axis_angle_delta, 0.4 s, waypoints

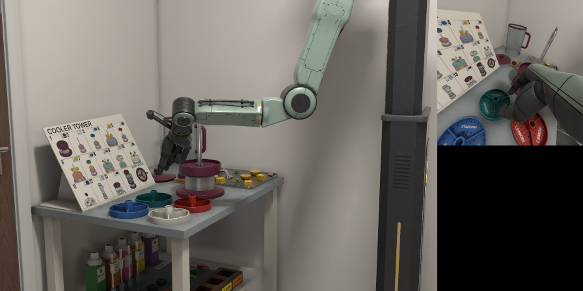R 629 74 131, 41 4 -91, 11 -99 0, 22, tips 20 28 149, 20 85 150, 8 52 89, -13 48 80. Camera -238 1842 548, 35 -92 -17, -93 -36 -1

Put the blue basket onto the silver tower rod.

position: 5.4 10.3 -4.9; rotation: 0.02 -0.04 1.00 18.8; gripper: 2.2; thumb: 0.0 -0.1 0.0; index: 0.0 0.0 0.0; middle: 0.0 0.0 0.0; ring: 0.0 0.0 0.0
